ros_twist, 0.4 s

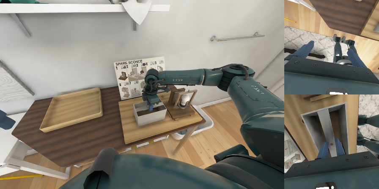R 447 -184 127, 0 0 -100, -100 0 0, 24. L 311 293 378, 0 0 -100, 0 -100 0, 110. Base. Camera 108 -26 572, 70 -23 -68, -31 -95 0

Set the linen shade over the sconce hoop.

right_twist: {linear: {x: -0.001, y: -0.007, z: 0.059}, angular: {x: 0.00, y: 0.00, z: 0.00}}
right_gripper: {position: 0.000}
left_twist: {linear: {x: 0.000, y: 0.000, z: 0.000}, angular: {x: 0.00, y: 0.00, z: 0.00}}
left_gripper: {position: 0.110}
cmd_vel: {linear: {x: 0.000, y: 0.000}, angular: {z: 0.000}}
